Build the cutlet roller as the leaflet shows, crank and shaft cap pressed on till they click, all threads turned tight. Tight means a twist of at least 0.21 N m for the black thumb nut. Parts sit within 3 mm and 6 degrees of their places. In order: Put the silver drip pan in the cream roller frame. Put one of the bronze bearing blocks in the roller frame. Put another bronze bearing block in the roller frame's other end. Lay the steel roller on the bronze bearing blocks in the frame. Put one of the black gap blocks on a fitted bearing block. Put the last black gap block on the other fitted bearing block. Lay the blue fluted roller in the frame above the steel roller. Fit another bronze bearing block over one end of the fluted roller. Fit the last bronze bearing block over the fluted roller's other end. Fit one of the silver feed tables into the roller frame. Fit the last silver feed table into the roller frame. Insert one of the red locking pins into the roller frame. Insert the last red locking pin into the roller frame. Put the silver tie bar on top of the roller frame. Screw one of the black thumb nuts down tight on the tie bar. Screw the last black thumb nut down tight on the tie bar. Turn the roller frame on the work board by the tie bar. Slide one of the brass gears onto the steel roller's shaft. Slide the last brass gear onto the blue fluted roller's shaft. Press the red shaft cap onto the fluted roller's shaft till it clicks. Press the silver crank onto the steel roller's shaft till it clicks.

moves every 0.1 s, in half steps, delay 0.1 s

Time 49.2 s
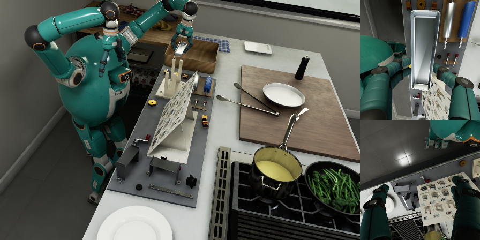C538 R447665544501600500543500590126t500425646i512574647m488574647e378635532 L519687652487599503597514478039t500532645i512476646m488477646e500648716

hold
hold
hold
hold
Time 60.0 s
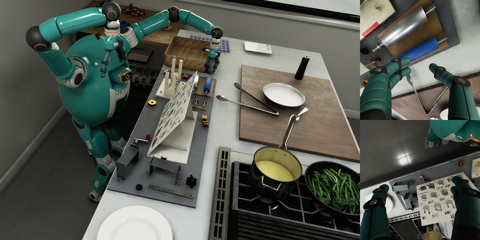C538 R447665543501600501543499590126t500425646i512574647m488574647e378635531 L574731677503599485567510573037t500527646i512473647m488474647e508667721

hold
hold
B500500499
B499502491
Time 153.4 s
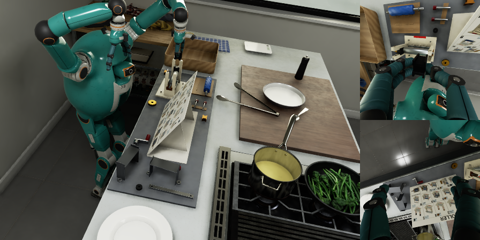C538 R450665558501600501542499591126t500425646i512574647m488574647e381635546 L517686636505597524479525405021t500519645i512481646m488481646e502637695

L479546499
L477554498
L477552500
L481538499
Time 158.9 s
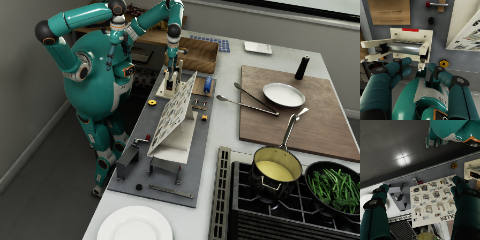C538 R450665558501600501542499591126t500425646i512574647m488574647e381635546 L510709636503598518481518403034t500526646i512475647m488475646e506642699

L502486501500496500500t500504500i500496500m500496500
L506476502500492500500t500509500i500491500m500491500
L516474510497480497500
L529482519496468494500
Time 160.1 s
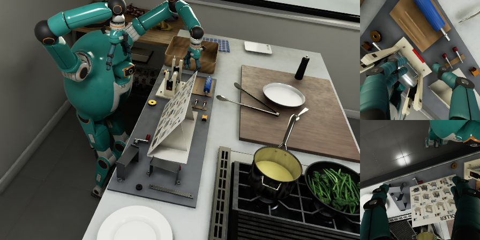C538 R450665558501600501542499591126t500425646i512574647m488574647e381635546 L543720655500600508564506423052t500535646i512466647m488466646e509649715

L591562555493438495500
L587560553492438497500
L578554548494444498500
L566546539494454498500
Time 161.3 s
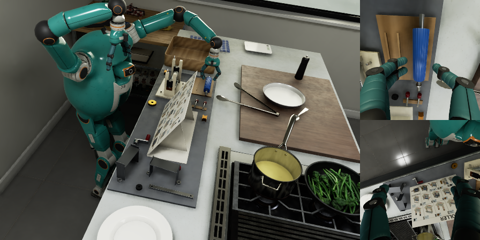C538 R450665558501600501542499591126t500425646i512574647m488574647e381635546 L572741672500600499598500482052t500535646i512466647m488466646e516664718

L500504500
L500510500
L499520502
L499526502e502502494
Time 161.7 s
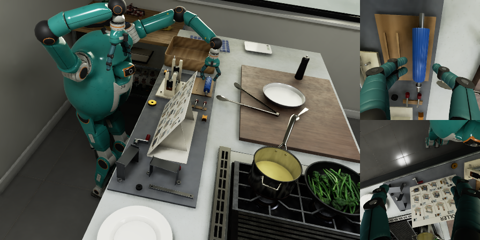C538 R450665558501600501542499591126t500425646i512574647m488574647e381635546 L572742672500600499598500482052t500535646i512466647m488466646e517665718

L499530502e504506495
L500530500501500498500e504510500
L499532502e504512500
L501528503
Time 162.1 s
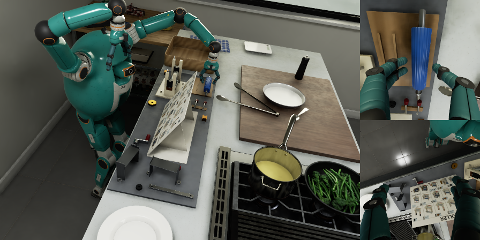C538 R450665558501600501542499591126t500425646i512574647m488574647e381635546 L572749672500600500598500482052t500535646i512466647m488466646e517666717

L500520500
L500516500
L500506500
L500502500
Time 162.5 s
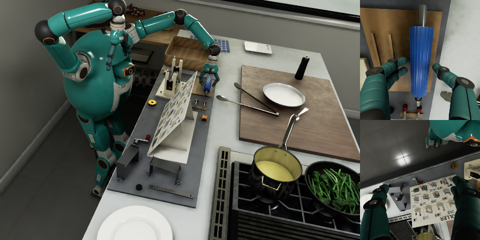C538 R450665558501600501542499591126t500425646i512574647m488574647e381635546 L572753672501600500598499482052t500535646i512466647m488466646e518668717

hold
hold
Lt500495500i500505500m500505500
hold
Lt500495500i500505500m500505500
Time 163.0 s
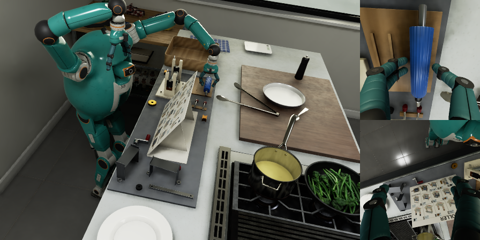C538 R450665558501600501542499591126t500425646i512574647m488574647e381635546 L572753672501600500598499482048t500533646i512468647m488468647e518668717

Lt500495500i500506500m500505500
Lt500495500i500506500m500505500
Lt500495500i500506500m500505500
Lt500500499i500501500m500501500
Lt500489496i500509497m500508498
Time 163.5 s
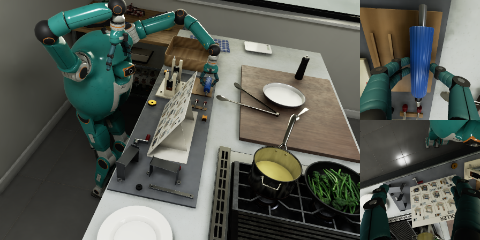C538 R450665558501600501542499591126t500425646i512574647m488574647e381635546 L572753672501600500598499482037t500528646i512473647m488473647e518668717

Lt500477492i500518494m500516495
Lt500469487i500524491m500523492
L500496500i500524491
L500490500i500525491m500523492
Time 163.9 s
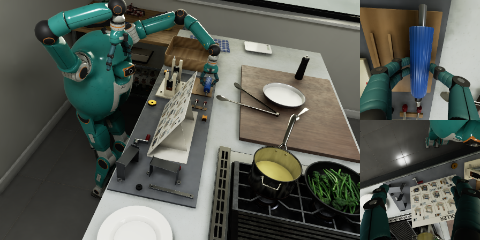C538 R450665558501600501542499591126t500425646i512574647m488574647e381635546 L572753672501600500598499482034t500525645i512474647m488475646e518668717

L498478499
L494462498498502499500
L487452495498508499500
L481446495500514500500
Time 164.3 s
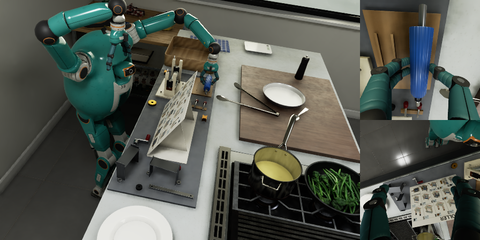C538 R450665558501600501542499591126t500425646i512574647m488574647e381635546 L571749672501600499598499482034t500525645i512474647m488475646e517667718

L479448494502522501500
L479456494500530500500
L479462494500534500500
L479462494500536500500
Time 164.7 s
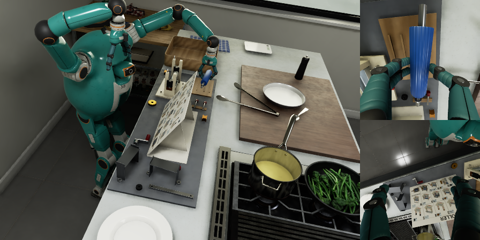C538 R450665558501600501542499591126t500425646i512574647m488574647e381635546 L567739671501600499594499466034t500525645i512474647m488475646e514662721

L477462494500538500500
L477464494502538501500e488484508
L479464494502538501500e490484505
L479464494499538502500e491488507
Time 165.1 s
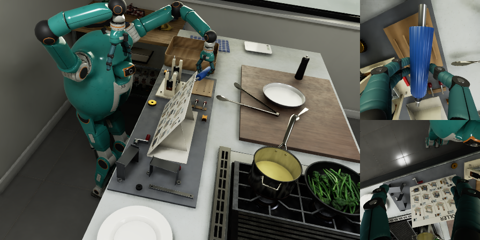C538 R450665558501600501542499591126t500425646i512574647m488574647e381635546 L562731670501600499581499442034t500525645i512474647m488475646e512659724

L479462494499538502500e490490511
L479464494500538500500e492488505
L479462494500538500500
L479464494500536500500
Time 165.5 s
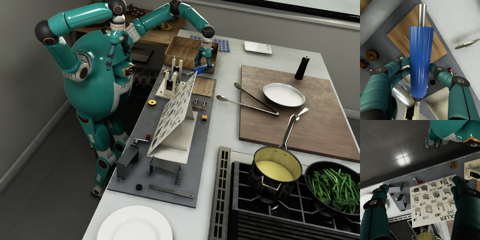C538 R450665558501600501542499591126t500425646i512574647m488574647e381635546 L557724669501600499561499421034t500525645i512474647m488475646e510657726

L479464494500536500500
L479464494502538501500
L479464494502538501500
L479462492499538502500
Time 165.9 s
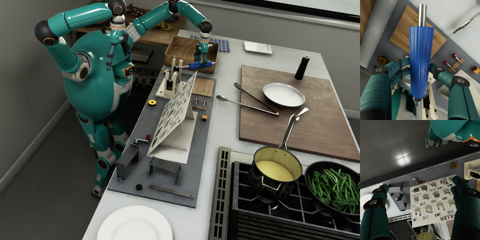C538 R450665558501600501542499591126t500425646i512574647m488574647e381635546 L553717668501600500536499407034t500525645i512474647m488475646e508655727

L479464494499538502500
L479466494500538500500
L479466494500536500500
L479468494500536500500e490488503
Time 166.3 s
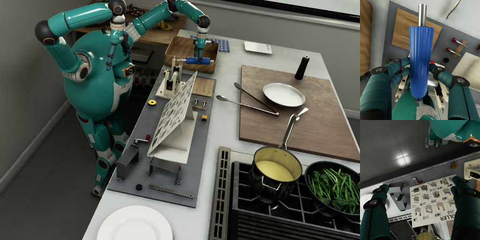C538 R450665558501600501542499591126t500425646i512574647m488574647e381635546 L548709666501600499508499400034t500525645i512474647m488475646e507653728

L479472494500538500500e491488501
L479476494502538501500
L482482496499530502500
L491492497499514502500
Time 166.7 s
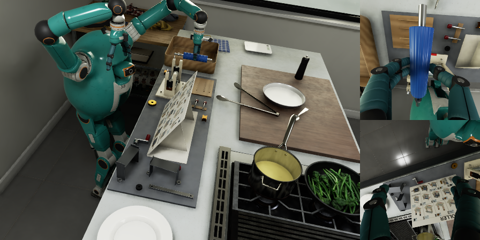C538 R450665558501600501542499591126t500425646i512574647m488574647e381635546 L544703665501600500480500402034t500525645i512474647m488475646e505651729

L498496499
hold
hold
L490492498500516500500
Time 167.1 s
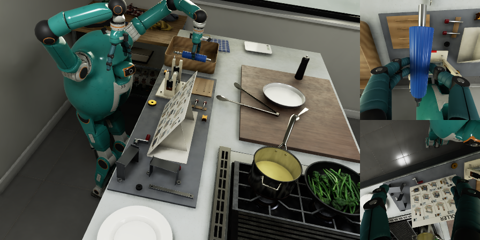C538 R450665558501600501542499591126t500425646i512574647m488574647e381635546 L542703665500600499474499403034t500525645i512474647m488475646e505651729

L482488496500532500500
L479490494500538500500
L479492494500538500500
L478496496502538501500
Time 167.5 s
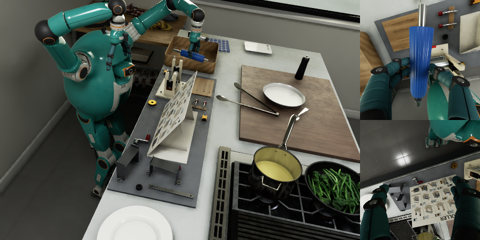C538 R450665558501600501542499591126t500425646i512574647m488574647e381635546 L539701664500600499453500412034t500525645i512474647m488475646e505652729

L479496494500538500500
L477498494500538500500e495494502
L477498494499536502500
L479496494499536502500
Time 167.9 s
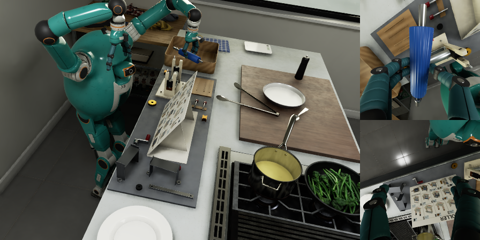C538 R450665558501600501542499591126t500425646i512574647m488574647e381635546 L534701663500600500430500429034t500525645i512474647m488475646e504651730

L479496494500538500500
L478498496500538500500t500472488m500524491
L478498496500538500500
L479496494500538500500
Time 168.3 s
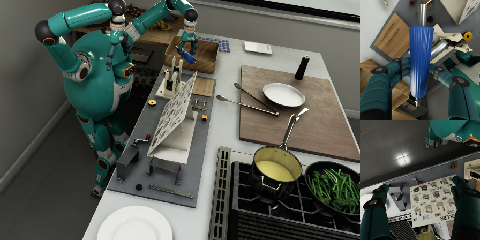C538 R450665558501600501542499591126t500425646i512574647m488574647e381635546 L530701662500600500413500451034t500525645i512474647m488475646e504652731

L479498494501538503500
L477500494501538503500
L477502494500536500500e496494500
L479506494498536499500
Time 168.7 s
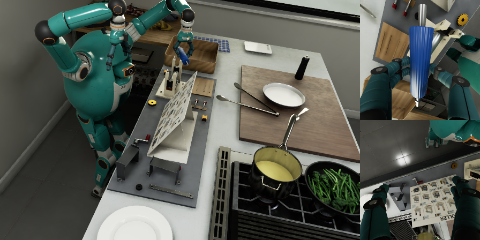C538 R450665558501600501542499591126t500425646i512574647m488574647e381635546 L525702660500600500402500478034t500525645i512474647m488475646e505653731

L479508494500538500500
L479514494499538502500
L477514494499536502500
L476518495500530500500
